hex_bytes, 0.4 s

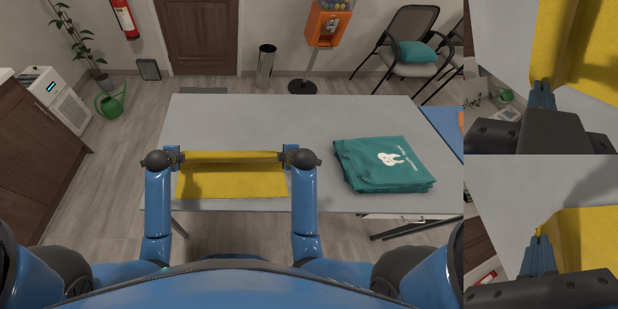R 220 663 445, 0 79 61, -1 61 -79, 3. L -222 662 438, 1 79 61, -1 61 -79, 2. Base. Head 0 56. Camera 1565, 0 83 56, 100 0 0

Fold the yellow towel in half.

80B83C7F08267FD801FFF8048347F98327F37E9FFF800800800800800
